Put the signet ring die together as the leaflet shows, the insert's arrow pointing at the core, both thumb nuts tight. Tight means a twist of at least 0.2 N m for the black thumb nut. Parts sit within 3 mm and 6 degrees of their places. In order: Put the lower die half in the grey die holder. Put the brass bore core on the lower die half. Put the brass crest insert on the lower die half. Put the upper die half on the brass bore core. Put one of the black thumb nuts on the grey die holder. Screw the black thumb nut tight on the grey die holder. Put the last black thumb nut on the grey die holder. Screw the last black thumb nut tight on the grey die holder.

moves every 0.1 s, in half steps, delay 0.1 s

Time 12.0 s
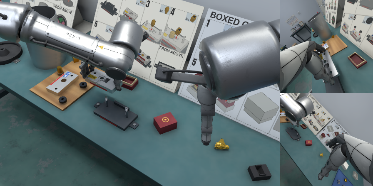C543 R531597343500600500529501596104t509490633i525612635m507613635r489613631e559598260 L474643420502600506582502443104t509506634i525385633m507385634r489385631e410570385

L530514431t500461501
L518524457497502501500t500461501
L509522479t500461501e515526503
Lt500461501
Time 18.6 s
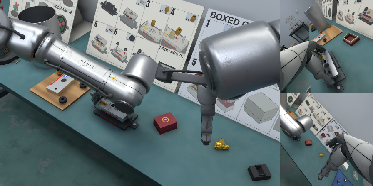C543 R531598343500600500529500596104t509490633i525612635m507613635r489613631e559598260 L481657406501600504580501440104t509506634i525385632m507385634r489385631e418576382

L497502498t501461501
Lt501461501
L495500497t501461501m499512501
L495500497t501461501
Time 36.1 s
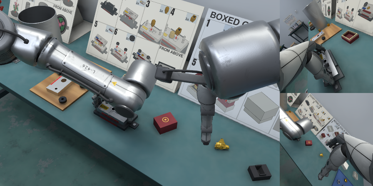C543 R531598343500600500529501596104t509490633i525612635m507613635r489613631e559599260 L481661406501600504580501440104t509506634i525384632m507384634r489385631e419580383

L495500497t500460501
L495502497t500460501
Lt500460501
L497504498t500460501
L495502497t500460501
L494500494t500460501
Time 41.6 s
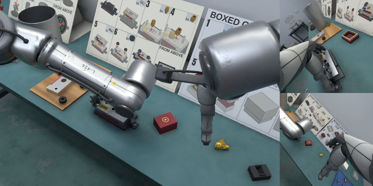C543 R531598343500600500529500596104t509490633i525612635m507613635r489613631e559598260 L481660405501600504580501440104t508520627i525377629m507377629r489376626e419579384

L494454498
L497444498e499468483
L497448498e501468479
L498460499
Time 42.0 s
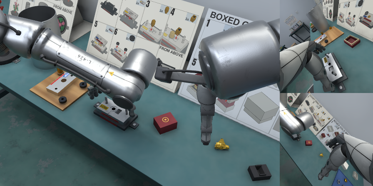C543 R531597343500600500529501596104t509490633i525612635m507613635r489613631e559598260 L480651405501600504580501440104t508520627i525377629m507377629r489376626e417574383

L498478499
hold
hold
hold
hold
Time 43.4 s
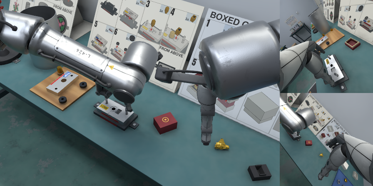C543 R531597343500600500529500596104t509490633i525612635m507613635r489613631e559598260 L481648405501600504580501440073t509510633i516388634m507453585r489457576e416571381

L496494500t500496501i500507502
L488482507t501492501i500511502
L479474515497504501500t501490500i500513501e489476495
L466476528495514504500t502489500i500512500e477468499
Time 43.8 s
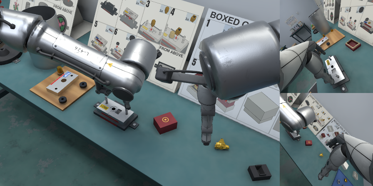C543 R531598343500600500529500596104t509490633i525612635m507613635r489613631e559598260 L479646407501600504580501440063t510504634i516397636m506453580r490457572e415570381

L455480540491524506500t501491500i500510500e463474514
L448488548489530510500t501490500i500510500
L446494551489532510500t502490500i500510500
L446496551490534512500t502490500i500511500
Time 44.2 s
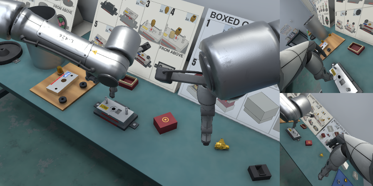C543 R531597343500600500529500596104t509490633i525612635m507613635r489613631e559598260 L470643415496600497568501427044t512492634i516410636m506453580r490457572e407564384

L447496549490534512500t502490500i500511500
L448496548492534512500t501490500i500505500
L447498549494534513500t501492500i500505500
L447498549494534513500t499501500i500506499r500500499
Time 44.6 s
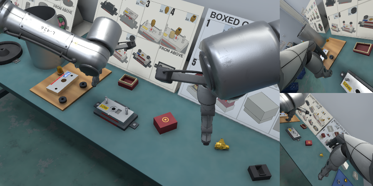C543 R531597343500600500529500596104t509490633i525612635m507613635r489613631e559599260 L459642426486599493548501412026t514479634i516421636m506453580r490457572e396564391

L447500549493532515500t500489498i502519496m500500498r500500497e457500520
L448500548496532514500t500501500i500501500m501500500r500499500e454506523
L448498548497534515500t499500500i500497501m500500501r500500501e451512525
L446500546497534515500t500502501i499491502
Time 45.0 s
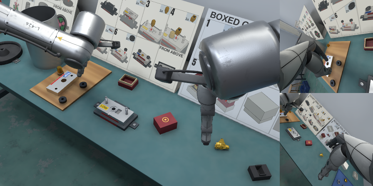C543 R531597343500600500529500596104t509490633i525612635m507613635r489613631e559599260 L450642435475596493528500404014t515473633i517433634m507453579r490457570e385564396

L446502546497534515500
L448504545499534513500
L446508546500534514500
L448512545500534514500
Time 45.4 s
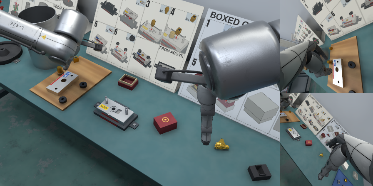C543 R531597343500600500529500596104t509490633i525612635m507613635r489613631e559599260 L437643447462592500500500400021t514476634i517424636m507453581r490457572e374566400

L450518541500532514500
L458526535501530513500e467512510
L468532524502526511500
L482532513503518507500
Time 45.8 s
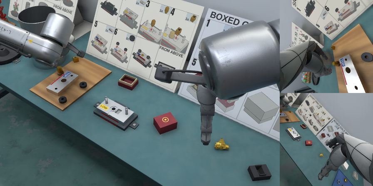C543 R531597343500600500529500596104t509490633i525612635m507613635r489613631e559599260 L428648455453588510477499403021t514476634i517424636m507453581r490457572e365568403

L493530503502510504500
L497518498
hold
L498498499
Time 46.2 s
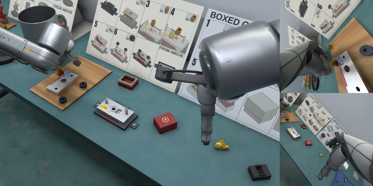C543 R531598343500600500529500596104t509490633i525612635m507613635r489613631e559599260 L426653457452586514471499404021t514476634i517424636m507453581r490457572e363571404

L498498499
L498500499
L498504499501500498500
L498510499
L498514499
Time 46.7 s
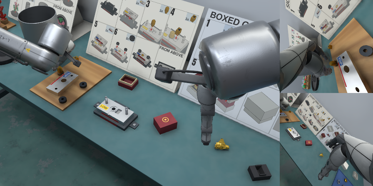C543 R531597343500600500529500596104t509490633i525612635m507613635r489613631e559599260 L427653457452587515471500404021t514476634i517424636m507453581r490457572e363571404

L498516499
L498516499
L497514498
L497510498
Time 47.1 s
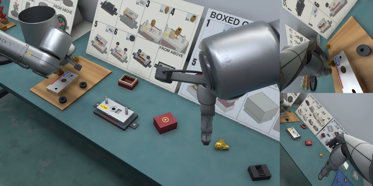C543 R531597343500600500529500596104t509490633i525612635m507613635r489613631e559599260 L427657457452587514471500404021t514476634i517424636m507453581r490457572e364573405

L498506499
L498502499
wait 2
Lt500497500i499503500
Lt501494500i500506500
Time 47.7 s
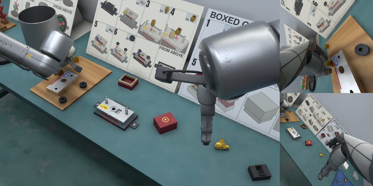C543 R531597343500600500529500596104t509490633i525612635m507613635r489613631e559599260 L427658457452587514471500404021t514475634i517424636m507453581r490457572e364574406

Li500506500
Lt501495500i500506500
Lt501496500i500506500
Lt500496500i500506500
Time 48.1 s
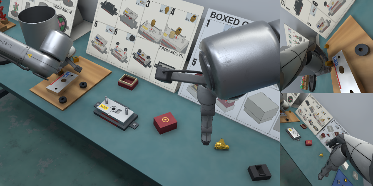C543 R531597343500600500529500596104t509490633i525612635m507613635r489613631e559599260 L427658457452587514471500404011t515469634i517431636m507453581r490457572e364574406

Lt501496500i501507500
Lt501496500i500502499
Lt501491497i502511496m500500499r500500499
Lt502478492i504524490m500500497r500500497
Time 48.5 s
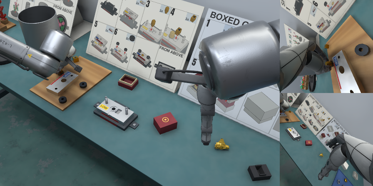C543 R531597343500600500529500596104t509490633i525612635m507613635r489613631e559599260 L427658457452587514471500404007t516467635i517435636m506453581r490457572e364574406

Lt504465484i507535482
Lt504464483i507536481m500500496r500500497
Lt504464483m500500497r500500497
Lt504465484m500500497r500500497
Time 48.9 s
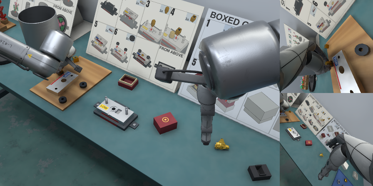C543 R531597343500600500529500596104t509490633i525612635m507613635r489613631e559599260 L427658457452587514471500404004t516465634i517436635m507453577r490457568e364574406

Lt504465484i507536481m500500497r500500497
Lt504465484m500500497r500500497
Lt504465484m500500497r500499497
L497492498t504465484m500500497r500499497
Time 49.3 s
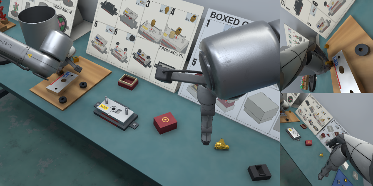C543 R531597343500600500529500596104t509490633i525612635m507613635r489613631e559599260 L427658457452587515471500404004t516464634i517436635m507452573r490457564e364574406

L497474498t504465484m500500497
L502452494t504465484m500500497r499499498e500474488
L516432479501508498500t504465484m500500497e503462481
L534426462500516500500t504465484m500499498r500499499e507458478
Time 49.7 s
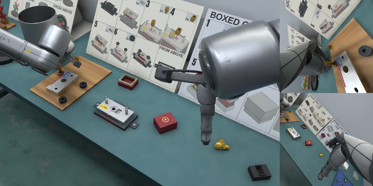C543 R531597343500600500529501596104t509490633i525612635m507613635r489613631e559599260 L427652456452587515470500405004t516465634i517436635m507452570r489455561e363571405

L554440442500520500500t504465484r500498499e521466478
L570458428500522500500t504465484e536472480
L578478419500526500500t504465484e547482483
L581486419500526500500t504465484e550488485
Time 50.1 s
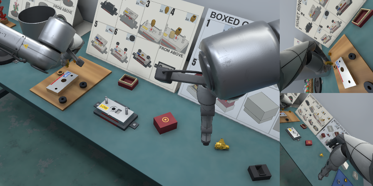C543 R531597343500600500529501596104t509490633i525612635m507613635r489613631e559599260 L440641444455587522456501410004t516465634i517436635m507451568r489453560e366563400

L579494418500526500500t504465484e555494485
L577496417498524499500t504465484e556496483
L578500415498524499500t504465484e559498483
L579504418498526499500t504465484e561502482
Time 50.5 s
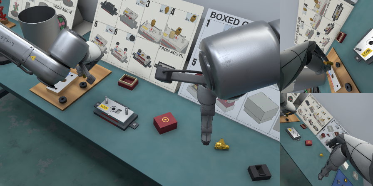C543 R531598343500600500529501596104t509490633i525612635m507613635r489613631e559599260 L455640429459587529442500419004t516465634i517436635m507451568r489453560e377561396

L578508419500526500500t504465484e563506483
L574514422500524500500t504465484e563512483
L565526432498522499500t504465484e558520487
L551538447499520497500t504465484e546526494
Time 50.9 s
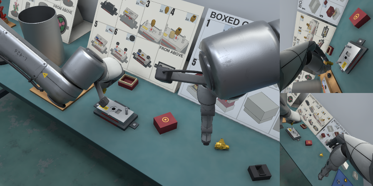C543 R531597343500600500529501596104t509490633i525612635m507613635r489613631e559599260 L472642413465586536428500430004t516465634i517436635m507451568r489453560e390561392

L526542471499512497500t504465484
L505540489t504465484
L497524498t504465484
Lt504465484
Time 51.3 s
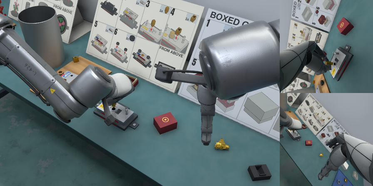C543 R531598343500600500529501596104t509490633i525612635m507613635r489613631e559598260 L479651406469587539422500437004t516465634i517436635m507451568r489453560e397566392

Lt504465484
Lt504465484
Lt504465484
L496502500500502500500t504465484
L496504500t504465484
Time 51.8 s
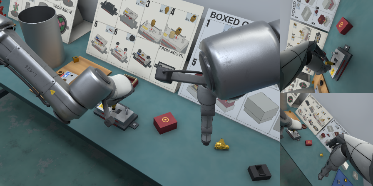C543 R531597343500600500529500596104t509490633i525612635m507613635r489613631e559599260 L480652405469587539422500437004t516465634i517436635m507451568r489453560e397567392

L496506500t504465484
L498506499t504465484
L498508499t504465484
L498508499t504465484
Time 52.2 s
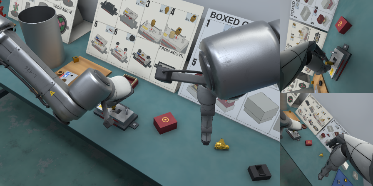C543 R531597343500600500529500596104t509490633i525612635m507613635r489613631e559599260 L479653406469587539422500438004t516465634i517436635m507451568r489453560e397568393

L497510498t504465484
L497508498t504465484
L498508499t504465484
L498506499t504465484
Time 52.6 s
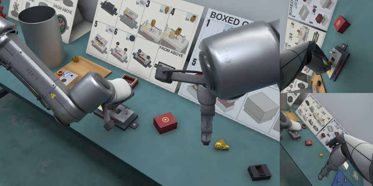C543 R531598343500600500529500596104t509490633i525612635m507613635r489613631e559599260 L479656406469587539422500438004t516465634i517436635m507451568r489453560e398570394

Lt504465483
Lt504465483
Lt504465484
Lt503465484
Lt502475490i505526488
Lt500492498i501508498
Lt500501500i500499500
hold
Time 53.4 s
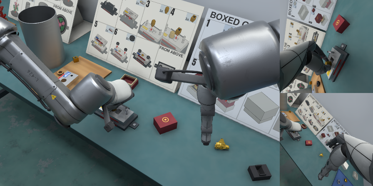C543 R531598343500600500529500596104t509490633i525612635m507613635r489613631e559599260 L479656406469587539422500438006t516465634i517436636m507451568r489453560e398570394

L497500501
Lt500500499i500500499
Lt500502500i500497500
Lt499506500i499492500m500500502r500502504
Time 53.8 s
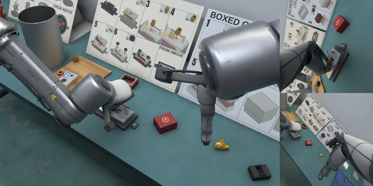C543 R531597343500600500529500596104t509490633i525612635m507613635r489613631e559599260 L479657406469587539422500438008t516467634i517434635m507451568r489453560e398570394

Lt498510500i499489500m500502507r500501505
L497498498t499507500m500501505r500501506
Li500496500m500501507r500501506
Lm500500506r500501505
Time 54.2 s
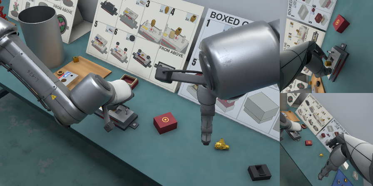C543 R531597343500600500529500596104t509490633i525612635m507613635r489613631e559599260 L479657406469587539422500438022t514476634i516423635m507453574r489455566e398570394

Lt500499500r500502504
Li500501500
L498494499m500500501
L498478499m500500501r500500501
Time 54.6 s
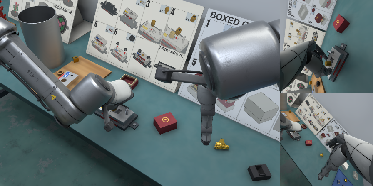C543 R531597343500600500529500596104t509490633i525612635m507613635r489613631e559599260 L479657406469587539422500438021t514475634i516423635m507453579r489457571e398570394

L494460506
L480448528501502498500e464472501
L465450551501506498500e443474511
L452462571501508498500e428488523
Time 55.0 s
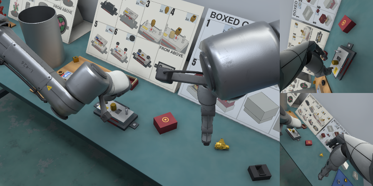C543 R531598342499600500529500596104t509490633i525612635m507613635r489613631e559599260 L477649410470587540421501439020t514475634i516423635m507453580r489457571e394566394

L445476581500506500500e424502530
L444488588500506500500e426510531
L444494588501508498500e428514527
L444496588501508498500e428516523
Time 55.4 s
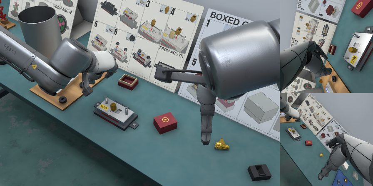C543 R531597343500600500529500596104t509490633i525612635m507613635r489613631e559599260 L466644427473587541418501443020t514475634i516423635m507453580r489457571e378565399

L444498588501508498500e432520521
L444496588501506498500e436520518
L442498586502506497500e440522516
L444500588502508497500e444522514
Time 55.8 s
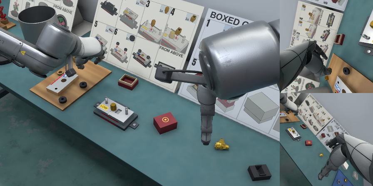C543 R531597343500600500529500596104t509490633i525612635m507613635r489613631e559599260 L455644446476587543415502448020t514475634i516423635m507453580r489457571e363569403

L444502588501508498500
L444504588501508498500
L443510585501506498500
L450518575501506498500
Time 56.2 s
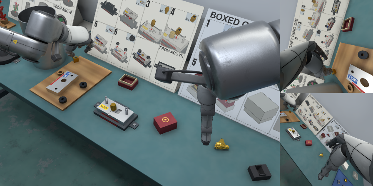C543 R531597343500600500529500596104t509490633i525612635m507613635r489613631e559599260 L444645465479587545412503453020t514475634i516423635m507453580r489457572e352573405

L461526558501506498500
L476532534e491528511
L490530512503502499500e499524509
L497520501e503516507
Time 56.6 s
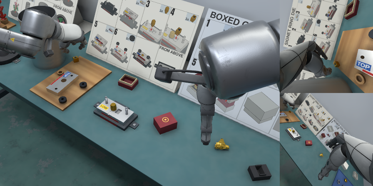C543 R531597343500600500529500596104t509490633i525612635m507613635r489613631e559599260 L437651475481587546411504455020t514475634i516423635m507453580r489457572e347579408

hold
hold
hold
L497504498
L498512496
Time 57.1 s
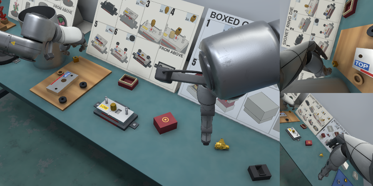C543 R531597343500600500529500596104t509490633i525612635m507613635r489613631e559599260 L437653475481587546410504456020t514475634i516423635m507453580r489457572e347580408

L498518496501500498500
L498522499
L498520499
L497518498
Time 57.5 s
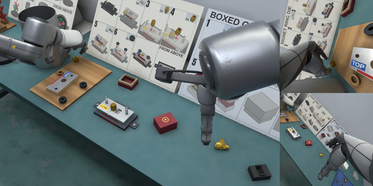C543 R531598343500600500529500596104t509490633i525612635m507613635r489613631e559599260 L438656475482586547410505456020t514475634i516423635m507453580r489457572e346583409

L497512498
L497506498
L498502499
hold
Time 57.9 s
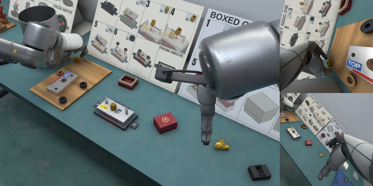C543 R531597343500600500529500596104t509490633i525612635m507613635r489613631e559599260 L437660475482586547410505456020t514475634i516423635m507453580r489457572e346586410

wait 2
Lt500498501i500503500
Lt501497501i500505500
Lt501496500i500505500
Lt501494500i500505500
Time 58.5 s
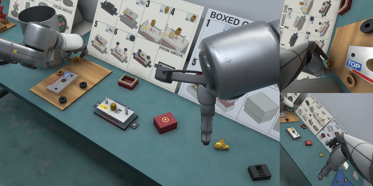C543 R531597343500600500529500596104t509490633i525612635m507613635r489613631e559599260 L438660475482586547410505456018t515474634i516425636m507453580r489457572e346586410

Lt501495500i500505500
Lt501496500i500505500
Lt501496500i500505500
Lt501495500i501506500
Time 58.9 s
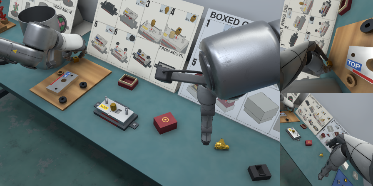C543 R531597343500600500529500596104t509490633i525612635m507613635r489613631e559599260 L438660475482586547410505456009t516468634i517431636m507453580r489457572e346586410

Lt500499500i500502500
Lt500492497i501509497m500500499r500500499
Lt501484495i502516494m500500496r500500497
Lt502478492i504521491
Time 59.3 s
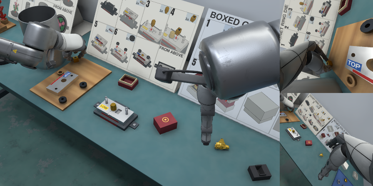C543 R531597343500600500529500596104t509490633i525612635m507613635r489613631e559599260 L438660475482586547410505456007t516467635i517434636m507453580r489457571e346586410

Lt502479492i504520492m500500496r500500497
Lt502478492m500500497r500500497
Lt502478493m500500497r500500497
Lt502479493m500500497r500500497
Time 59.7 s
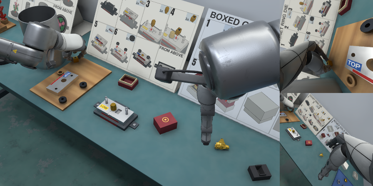C543 R531597343500600500529500596104t509490633i525612635m507613635r489613631e559599260 L438660475482586547410505456005t516465634i519435635m507453575r489457567e346586410

Lt502479493m500500497r500499497
L497488498t502479493m500500497r500499497
L497468498t503479493m500500497r500499497
L506448487500498500500t503478493m500500497
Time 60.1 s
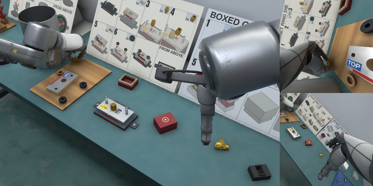C543 R531597343500600500529500596104t509490633i525612635m507613635r489613631e559599260 L438660475482586547410505456005t516466634i519435635m507453572r489456564e346586410

L521434464500492500500t503478493m500499498r500499498e522450484
L536438440500488500500t503478493m500499498e537448483
L551454421500484500500e549458486
L557472411500484500500t503479492r500499499e560468488
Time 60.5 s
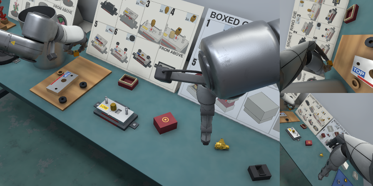C543 R531597343500600500529501596104t509490633i525612635m507613635r489613631e559599260 L440649471480586546412505453005t516465634i519435635m507452568r489455561e349577407

L559486405499484502500
L559492405499484502500
L559494405500484500500
L559498405500484500500e587480480
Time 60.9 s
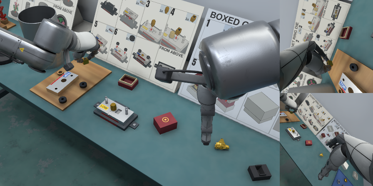C543 R531598343500600499529501596104t509490633i525612635m507613635r489613631e559599260 L454644450475587543419505442005t516465634i519435635m507452568r489454560e362571404

L559498405500484500500e593480474
L560498403500484500500e596484469
L559500405500484500500e595490466
L559502405500484500500e597494460
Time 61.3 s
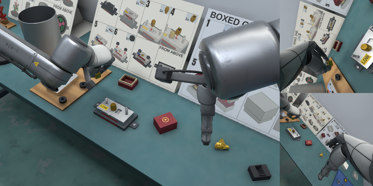C543 R531598343500600500529501596104t509490633i525612635m507613635r489613631e559599260 L466644430470587540426505433005t516465634i519435635m507452568r489454560e379567399

L558506406499484502500
L554512411499486502500
L548522421500486500500
L531530444500490500500
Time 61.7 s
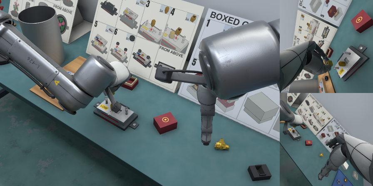C543 R531597343500600500529501596104t509490633i525612635m507613635r489613631e559599260 L479646410465587536434505425005t516465634i519435635m507452568r489454560e398566391

L514536471500494500500
L503528492
L498514499t505479493
hold
